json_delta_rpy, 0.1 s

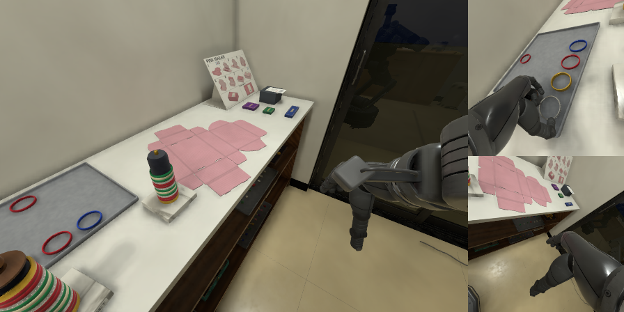R 390 -194 978, 0 0 -100, 100 0 0, 96, tips 15 -12 123, 21 106 124, 4 106 125, -13 107 122, -28 104 102. L 296 518 828, 5 -17 -98, -96 -28 0, 38, tips 15 -11 113, 15 -83 114, 6 -44 74, -10 -40 66, -21 -39 59. Base. Camera 176 1 1265, 80 0 -60, 0 -100 0

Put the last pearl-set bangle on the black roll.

{"left": {"position": {"x": 0.8, "y": -0.3, "z": 0.1}}}
